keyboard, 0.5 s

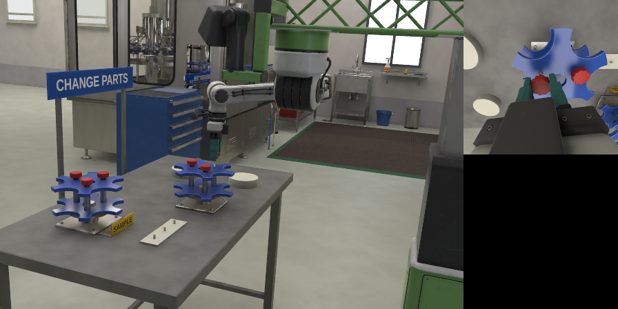R -39 416 1676, 0 100 0, -18 0 -98, 33. Base. Camera 604, 1 24 97, 100 -5 0

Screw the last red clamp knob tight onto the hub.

> f24 e11 x32
